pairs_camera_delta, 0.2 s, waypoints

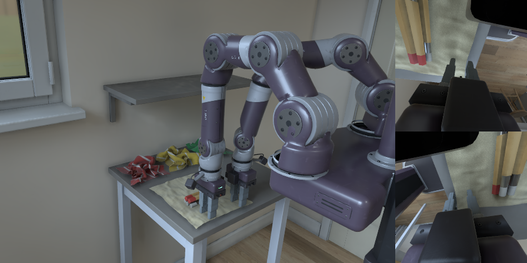R 138 231 1121, -4 94 35, -62 -29 72, 29. L 33 251 1043, -4 94 34, 62 29 -73, 28. Base. Camera 1407, 5 -94 -35

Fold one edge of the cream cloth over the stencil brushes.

R: position x=+0 y=+8 z=+3 | L: position x=-2 y=+7 z=+5 rotation rx=+0.3 ry=-0.1 rz=+0.2 | base forward=+0 left=+0 turn_left=+0.0
